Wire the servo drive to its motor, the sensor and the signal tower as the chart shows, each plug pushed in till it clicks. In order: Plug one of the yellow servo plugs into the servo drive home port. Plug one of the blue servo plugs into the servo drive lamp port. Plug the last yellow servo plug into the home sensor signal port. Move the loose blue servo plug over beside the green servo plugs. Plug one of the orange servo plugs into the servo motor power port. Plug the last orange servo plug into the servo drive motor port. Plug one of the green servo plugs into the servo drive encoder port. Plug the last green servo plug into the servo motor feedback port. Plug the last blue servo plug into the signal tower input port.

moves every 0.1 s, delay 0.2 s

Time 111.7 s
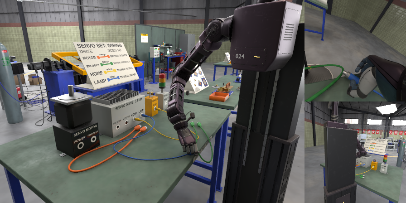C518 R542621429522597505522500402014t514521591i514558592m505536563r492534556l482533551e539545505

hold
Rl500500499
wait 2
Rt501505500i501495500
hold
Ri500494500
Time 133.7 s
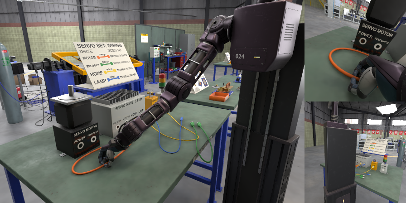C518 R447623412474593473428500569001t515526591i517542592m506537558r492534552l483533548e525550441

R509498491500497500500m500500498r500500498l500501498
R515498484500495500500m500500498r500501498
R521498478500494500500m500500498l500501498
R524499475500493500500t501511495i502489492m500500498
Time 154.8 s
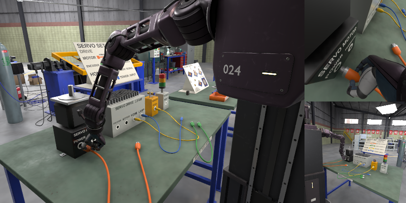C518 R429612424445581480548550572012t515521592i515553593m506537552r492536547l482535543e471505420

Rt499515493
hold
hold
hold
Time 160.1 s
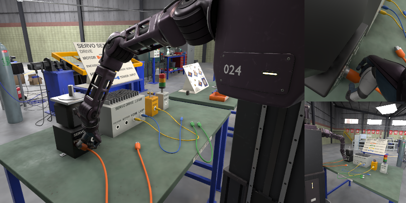C518 R424611427446582481550549571024t513514591i513565592m506536562r492534555l482533548e470507419

R507482494
R513476491
R518476488
R520480486
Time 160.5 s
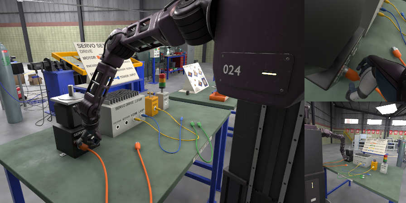C518 R425607426446582481550549571024t513514591i513565592m506536563r492534555l482533550e472504421

R516487489
R509494493
hold
hold
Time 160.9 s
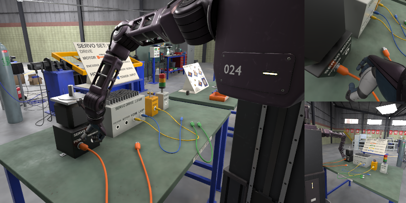C518 R432600422446582481550549571024t514514591i513565592m506536563r492534555l482533550e477497426

R501500499
hold
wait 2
R511498500503506499500
R523496502507513497500
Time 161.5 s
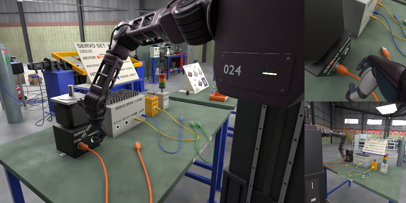C518 R432600422446582481550549571024t513514591i513565592m506536563r492534555l482533550e477497426

R535494503510520495500
R542494504512524494500
R546495505513526492500
R547497505513527491500
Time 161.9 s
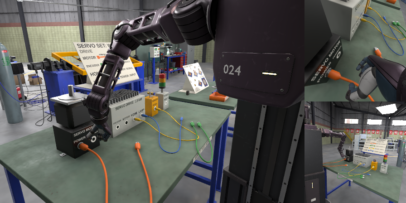C518 R440599423447585495561543567024t513514591i513565592m506536563r492534555l482533550e477496427

R546501505512527489500
R547505505512527488500
R547512506511527487500
R546517506509527487500
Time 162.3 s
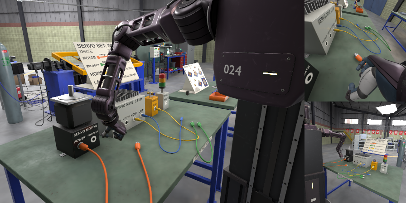C518 R458598426461588525585525546024t513514591i513565592m506536563r492534555l482533550e476498426

R539519506507523488500
R530517505505518491500
R518511502503510494500
hold
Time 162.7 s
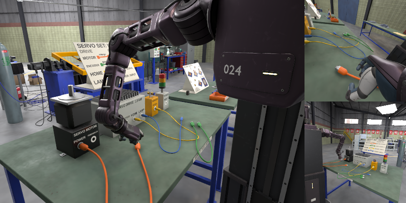C518 R476604429488588545599505516024t513514591i513565592m506536563r492534555l482533550e473504422

R502500499
R501500500500500500500
hold
hold
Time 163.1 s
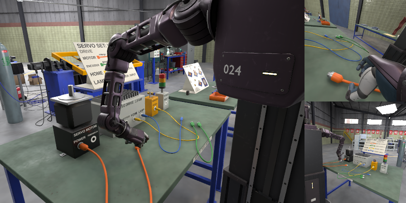C518 R481607430497588548600500507024t513514591i513565592m506536563r492534555l482533550e472508420

R500499499
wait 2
R500504508t500501500i500499500e497501497
R500510518t500500499
R499516527t500503499i501496499m500500499
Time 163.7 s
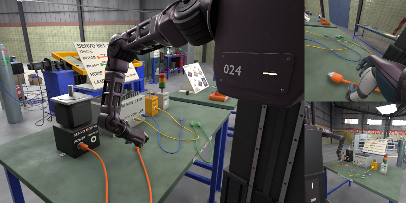C518 R481607430497588548600500507024t513514591i513565592m506536563r492534555l482533550e472508420

R499520530t500501500i500499500m499500500
R500523524t500502500i501497499m500500499
R500523514t500505499i500494498m500500497r500500498l500500498
R500519505t500499500i500501500m500501500r500500501l501500500
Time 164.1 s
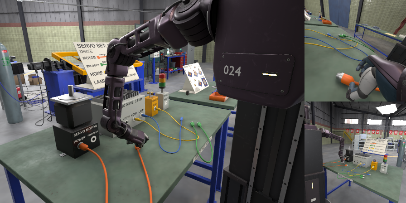C518 R480615442497588548600499507021t513516590i514562591m505536562r492534555l482533550e471514417

R500514501500500501500t500499500m500500501r500500501
R501507499t500497501r500500501l500500501
hold
hold
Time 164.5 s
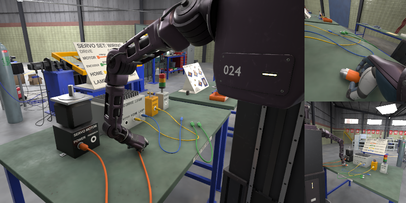C518 R480621443497588548600500507021t513516590i514562591m505537561r492534556l483533550e471519415

Rm500500501
R500500499
hold
Rm500500501
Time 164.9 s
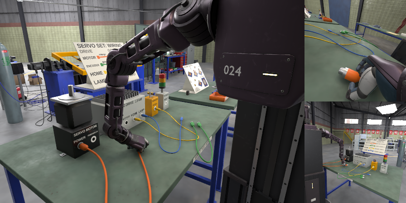C518 R480621443496588548600500507022t513515591i514563591m505536562r492534555l482533550e471519414

hold
hold
hold
hold
R499499501
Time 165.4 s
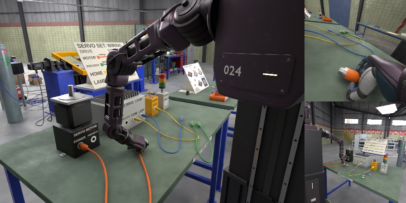C518 R480621443496588548600500507022t513515591i514563591m505536562r492534555l482533550e471519414

R499499502t500505500i500495500
R499499502
Rt501505500
Rt501500500i500495500
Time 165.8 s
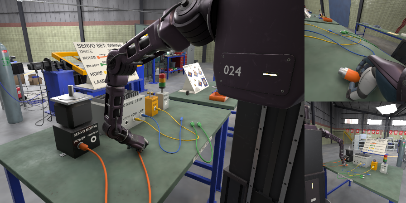C518 R480621444496588548600500507019t513517591i514561591m505536563r492534555l482533550e471519414

Rt500497500
Ri501495500
Ri500495500
Ri501495500
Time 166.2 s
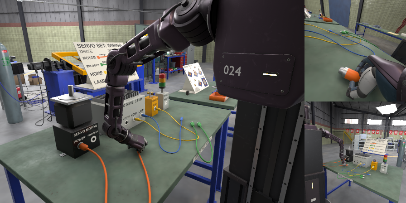C518 R480621444496588548600500507016t514518591i514556591m505536563r492534555l482533550e471519414

Ri500497500
Rt501507499i501496498m500500499r500500499
Rt501513496i502491495m500500497r500500498l501500498
Rt502517494i503487492r500500497
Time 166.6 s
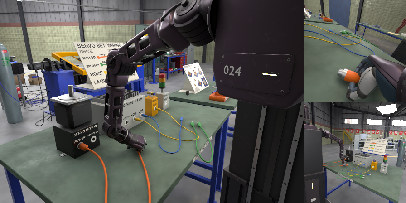C518 R480621444496588548600500507016t514516591i515552592m505536563r492534555l482533550e471519414

R501498499t501516494i502486492m500500497
R501493499i501485492m500500497r500500498l501500498
R500486499t501516493r500500498
R500478499m500500497r500500498l500500498
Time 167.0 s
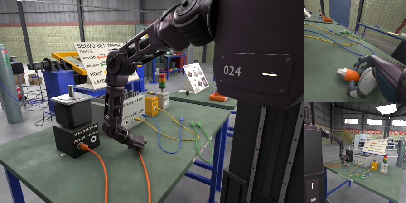C518 R480621444496588548600500507012t514520592i523552592m505536560r492534553l483533548e471519414

R501473499
R501475500t503515493i501483491m500500497r500500498l500500498
R501480499
R500488499
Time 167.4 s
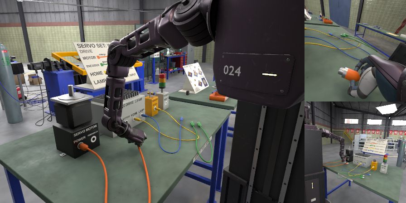C518 R480611444496588548600500507011t514521592i516553592m505536556r492534550l482533546e473510420

Rm500501498r500501498l500501498
hold
hold
hold
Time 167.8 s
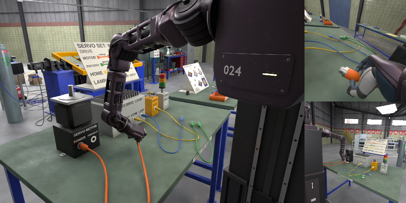C518 R480608444496588548600500507011t515521592i514553593m505537553r492534548l482534543e473507421

R499495497500496500500t501516492i504482490r499501499l500501500
R497490496500491501500i504482489
R494485495499486501500t501517492
R493483495499484501500r500501499
R493484494498485501500
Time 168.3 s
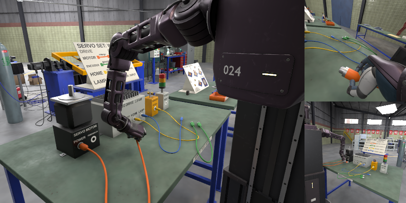C518 R479607443493588548599501512011t515521591i515553593m505537553r491535547l482535543e474506422

R495487495499488501500
R497492497499493501500
hold
R500499499500499500500
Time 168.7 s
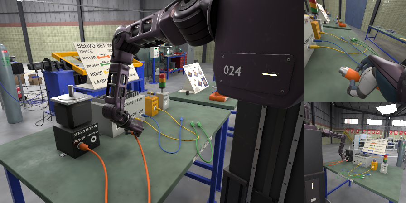C518 R476601442483588544595502531011t515521591i515553593m505537553r492536547l482535543e476500425

hold
hold
B497498500
B489491500
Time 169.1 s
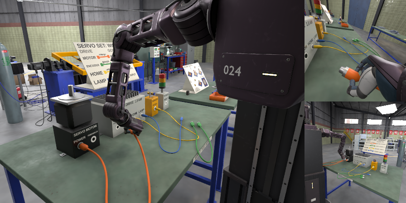C518 R476600442482588543594503534011t515521591i515553593m505537553r492536547l482535543e477500426

B478482500
B467473500
B459467500
B454463500
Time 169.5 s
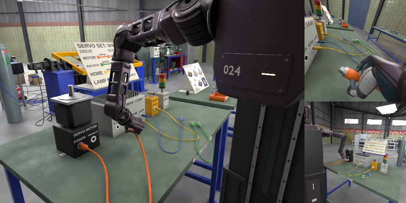C518 R477600448482588543594502534011t515521591i515553593m505537553r492536547l482535543e479500436

B453462500
R500498496 B455463501
B461468501
B469475500
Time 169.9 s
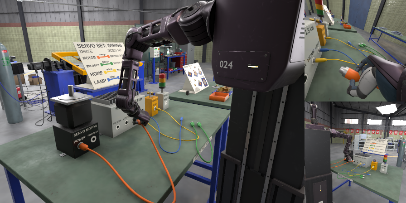C518 R485601473482588543594503534011t515521591i515553593m505537553r492536547l482535543e486500460

B479483500
B490492500
hold
hold
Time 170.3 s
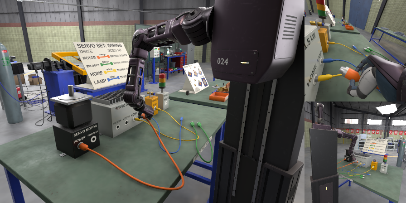C518 R489601488482589543594503534011t515521591i515553593m505537553r492536547l482535543e490500472

hold
hold
hold
hold
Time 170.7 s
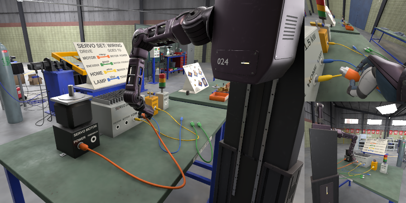C518 R488600487482588543594503534011t515521591i515553593m505537553r492536547l482535543e489500472

hold
hold
R498501497500495500500
R495503496499489501500
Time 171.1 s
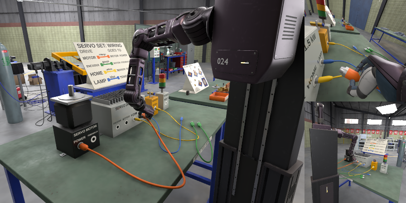C518 R489600487482588543594503534011t515521591i515553593m505537553r492536547l482535543e490500472

R493506494498484501500
R491507493498480501500
R490507492497478501500
R490507492497477501500
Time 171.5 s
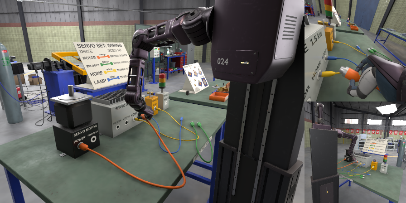C518 R487602486476589540589504545011t515521591i515553593m505537553r492536547l482535543e489501471

R490507492497478500500
R490507493498478500500
R491506494498481500500
R494505495498485500500
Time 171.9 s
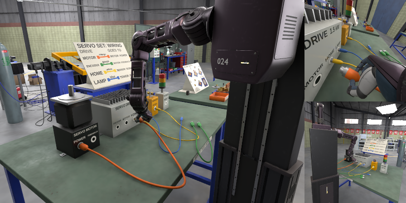C518 R482605483466590527572507569011t515521591i515553593m505537553r492536547l482535543e488502470

R496502497499491500500
hold
R500499499
hold
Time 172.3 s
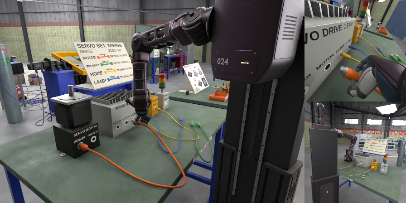C518 R479607481461590517556508582011t515522591i515553593m505538553r492536547l482535543e488503470

hold
R498502501496500501500
R495504503492500502500
R493506505488499503500
R492507506486499503500
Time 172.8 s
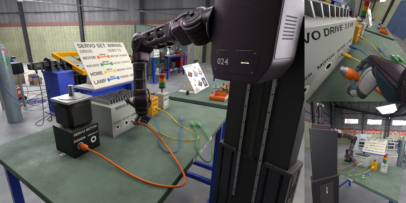C518 R478608482460591514556511582011t515522591i515553593m505537553r492536547l482535543e489503471

R490508507484499503500
R489507507484499503500
R490504506489499503500
R492501505
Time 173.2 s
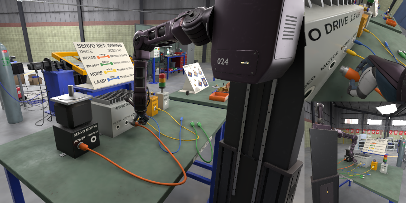C518 R475611484456590497554529579011t515522591i515553593m505538553r492536547l482535543e491500472

R495499502499499500500
R498499500
hold
hold
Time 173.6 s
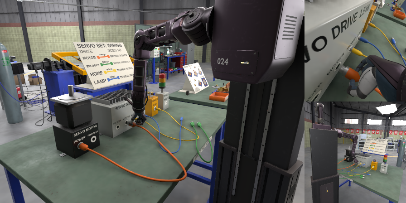C518 R472612485455589490553536577011t515522591i515553593m505538553r492536547l482535543e491500473

hold
R499499500499500499500
R498499502
R496499503499499499500
R495499503
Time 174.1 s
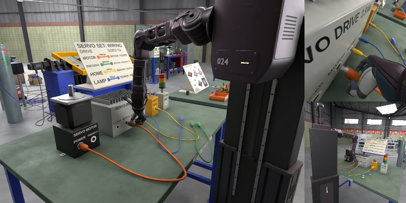C518 R471612486455589489553536577011t515522591i515553593m505538553r492536547l482535543e491500473

R495499502
R496500501
R498500500
hold
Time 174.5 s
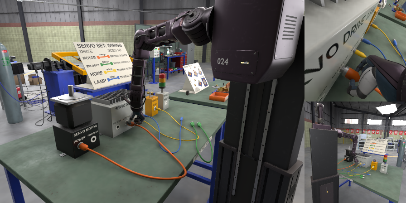C518 R470612487456589488552536577011t515522591i515553593m505538553r492536547l482535543e491500473

R499499500
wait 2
R497499500500501500500t501521489i505477485
R495498501500503500500t501522488i505476483
R493498502
